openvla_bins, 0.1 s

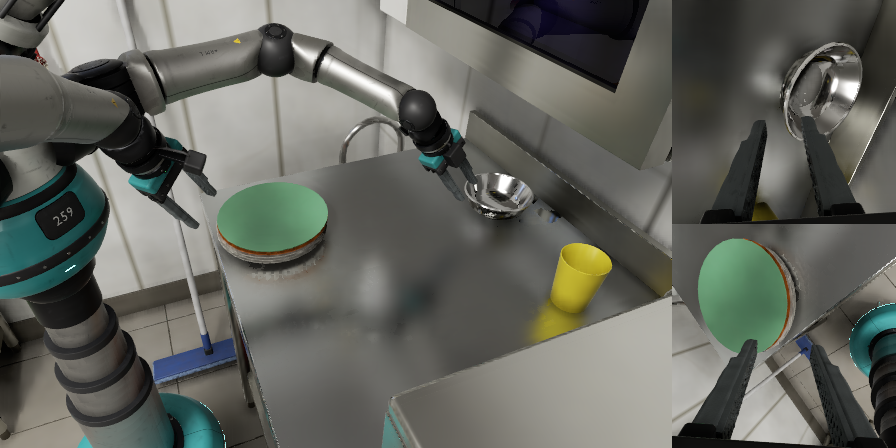R -219 -29 799, 24 42 87, -38 87 -32, 50. L 261 -75 1000, 54 52 66, 61 -78 12, 32. Camera 660, 0 -78 -62

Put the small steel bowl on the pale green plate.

126 126 124 128 128 128 158 131 130 131 130 131 128 103
